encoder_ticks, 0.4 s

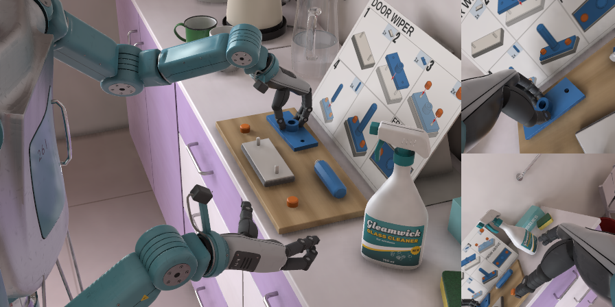R joints 12 26 -5 125 41 -54 90, 520 -157 956, 36 91 -21, 85 -41 -33, 96, tips 15 -12 123, 21 106 124, 4 106 125. L joints 39 32 -19 94 17 -83 37, 592 338 842, 1 0 -100, -94 -35 0, 20, tips 15 -24 124, 21 -62 125, 4 -56 125. Torso joints 265. Base. Camera 431 -1081 1710, 2 83 -55, 100 -3 -2
2181,2347,1989,3475,2518,1439,3067,96,15,-12,123,21,106,124,4,106,125,2495,2407,1831,3121,2238,1107,2474,20,15,-24,124,21,-62,125,4,-56,125,265,0,0,2048

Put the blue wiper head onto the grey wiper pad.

2181,2348,1990,3476,2518,1439,3067,96,15,-12,123,21,106,124,4,106,125,2522,2413,1833,3156,2253,1048,2465,5,17,-42,120,20,-49,121,4,-51,122,265,0,0,2048
